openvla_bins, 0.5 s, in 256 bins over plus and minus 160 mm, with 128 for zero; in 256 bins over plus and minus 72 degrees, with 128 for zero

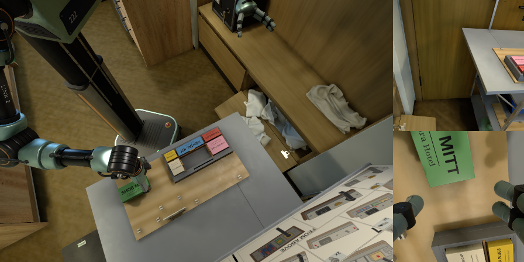R -196 177 749, 2 41 91, -32 -86 39, 69, tips 0 -44 146, 12 43 147, -12 42 147. L 245 -416 799, 32 93 -20, -94 29 -16, 126, tips 0 75 145, 12 -74 147, -12 -74 147. Base. Camera 830, -4 -40 -91

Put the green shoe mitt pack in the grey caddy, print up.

106 143 126 128 123 114 141 128 128 128 128 128 128 128 128 128 128 128 128 128 128 128 255 128 128 128 128 128 128 128 128 128 128 128 128
